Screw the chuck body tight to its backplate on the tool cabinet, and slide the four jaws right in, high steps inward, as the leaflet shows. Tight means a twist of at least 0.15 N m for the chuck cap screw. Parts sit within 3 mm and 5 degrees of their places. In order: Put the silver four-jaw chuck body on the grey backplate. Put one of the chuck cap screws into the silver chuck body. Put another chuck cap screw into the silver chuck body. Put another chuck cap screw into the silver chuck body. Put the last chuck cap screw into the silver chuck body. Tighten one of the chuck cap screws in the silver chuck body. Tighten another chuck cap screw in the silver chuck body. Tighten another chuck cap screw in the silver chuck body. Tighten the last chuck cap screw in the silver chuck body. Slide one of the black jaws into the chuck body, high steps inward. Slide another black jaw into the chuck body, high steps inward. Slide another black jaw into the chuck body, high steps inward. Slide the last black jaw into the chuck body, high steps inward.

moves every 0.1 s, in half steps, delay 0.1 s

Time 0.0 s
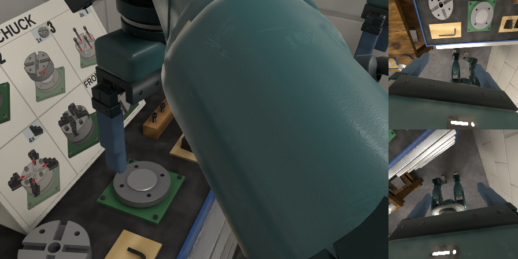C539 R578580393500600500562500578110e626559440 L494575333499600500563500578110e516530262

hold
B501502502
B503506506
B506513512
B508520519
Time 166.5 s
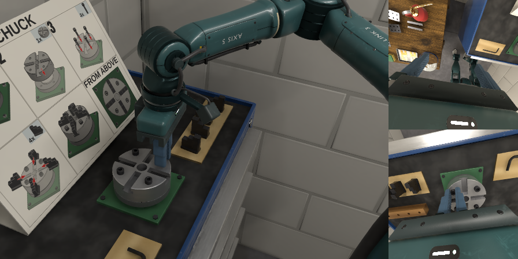C539 R494628379500600500469500405011e559568416 L457575274499600500539500592110e498530211

R500500500500546500500e500490498
R500500500500584500500
R500500500500564500500
hold
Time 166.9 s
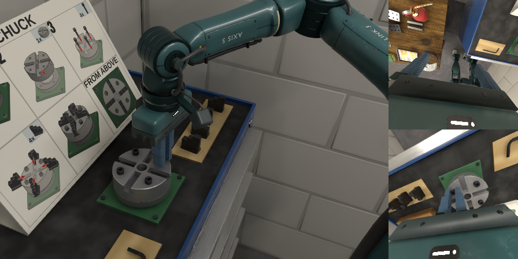C539 R493628379500600500443501418011e559566416 L457575274499600500539500592110e498530211

hold
hold
R500500500500548500500
R500500500500586500500
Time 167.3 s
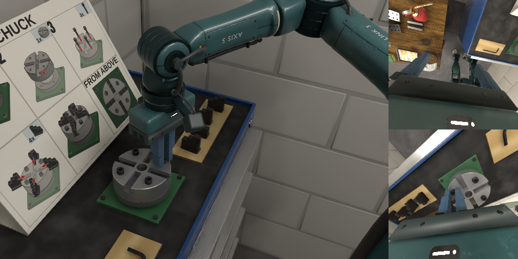C539 R493628379500600500434500425011e559566416 L457575274499600500539500592110e498530211

R500500500500566500500
hold
hold
hold
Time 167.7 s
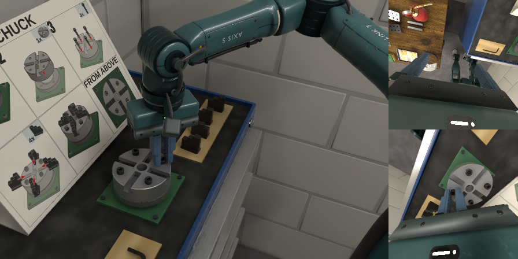C539 R493628379500600500409500458012e559566416 L457575274499600500539500592110e498530211

R500500500500500500514
R500500500500500500510
hold
hold
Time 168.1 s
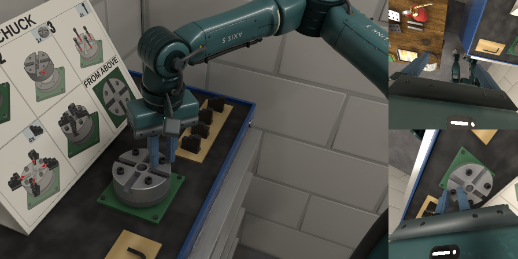C539 R493628379500600500409500458022e559566416 L457575274499600500539500592110e498530211

R502492504500498500500
R505476512500494500500
R513474529500484500500
R522486556500470500500
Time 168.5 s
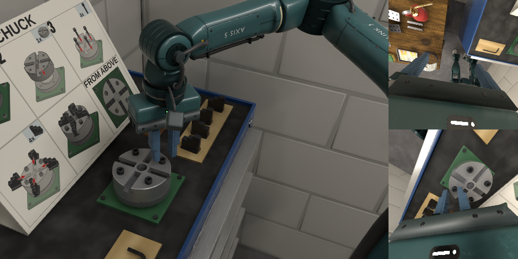C539 R494625381500600500411500455022e560565416 L457575274499600500539500592110e498530211

R532500577500458500512
R537504589500452500500e563508526
R539504591502450500500
R539504593502448500500
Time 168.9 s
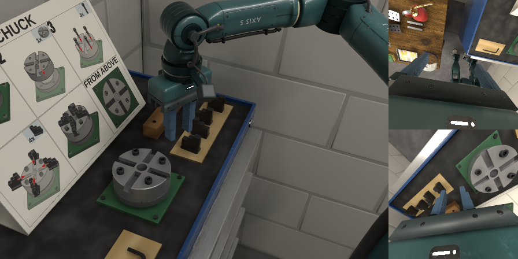C539 R501624398500600500429500429034e571567421 L457575274499600500539500592110e498530211

R539508587500452498500
R534510581500456500500
R526516562500466500500
R516524535500480500500
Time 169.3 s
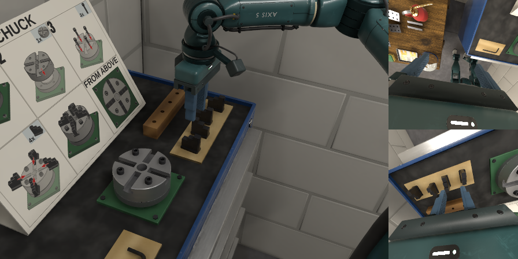C539 R510626415500600500457500410034e583570424 L457575274499600500539500592110e498529211

R505524514502492500500
hold
hold
R500500500500500500500
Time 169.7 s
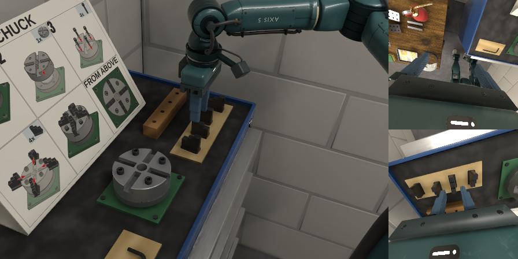C539 R511630418500600501463501407034e585572425 L457575274499600500539500592110e498529211

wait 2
R502514500
R504530498500502500500
R502534500
R500530500
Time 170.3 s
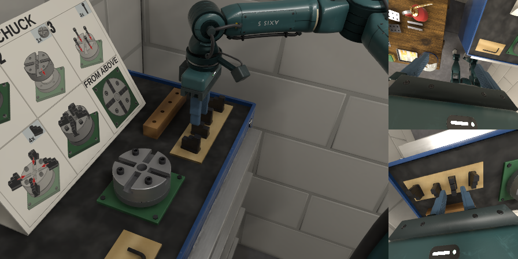C539 R511633418501600501462501407034e586573425 L457575274499600500539500592110e498529211

R500516500
hold
R500500500
R500500500500500500466
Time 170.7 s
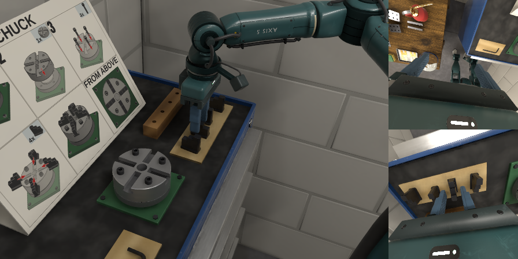C539 R511637418501600501462501408034e586574425 L457575274499600500539500592110e498529211

hold
hold
hold
hold
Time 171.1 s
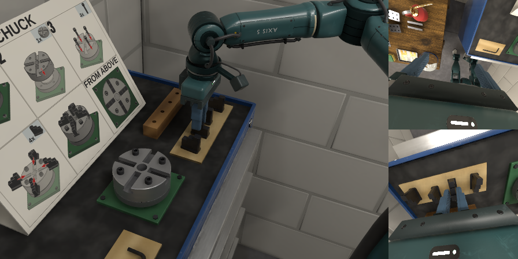C539 R511637418501600501462501408012e586574425 L457575274499600500539500592110e498529211

hold
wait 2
R500472500
R500442498e502476498
R497432488
